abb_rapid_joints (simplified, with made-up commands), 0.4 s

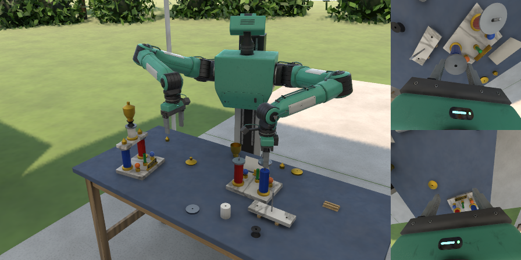R joints 116 33 -114 86 -68 82 -25, 655 -196 274, 0 0 -100, 95 -32 0, 82. L joints 102 34 -107 84 101 -81 -31, 673 207 179, 0 1 -100, -98 -20 0, 54. Torso joints 539. Base. Camera 1886 343 869, -86 -31 -42, -33 95 -3
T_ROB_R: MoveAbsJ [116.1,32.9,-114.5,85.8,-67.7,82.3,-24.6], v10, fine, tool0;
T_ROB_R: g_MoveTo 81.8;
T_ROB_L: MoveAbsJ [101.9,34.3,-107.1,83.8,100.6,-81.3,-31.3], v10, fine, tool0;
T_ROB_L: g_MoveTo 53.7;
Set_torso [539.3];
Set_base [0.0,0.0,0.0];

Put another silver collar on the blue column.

T_ROB_L: MoveAbsJ [102.0,34.9,-107.0,84.5,100.4,-81.2,-31.1], v10, fine, tool0;
T_ROB_L: g_MoveTo 43.9;
Set_base [0.1,0.0,0.0];
